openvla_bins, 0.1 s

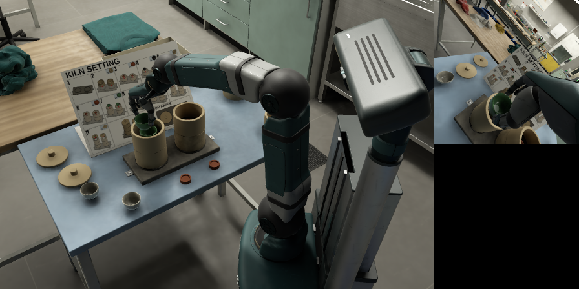R -217 -80 1255, -1 75 66, -73 -46 51, 32, tips 15 14 124, 15 78 125, 6 44 63. Base. Camera 1006, 0 -75 -66

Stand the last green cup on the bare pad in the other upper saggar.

141 117 135 128 135 135 44 128 128 128 128 128 128 128 128 128 128 128 128
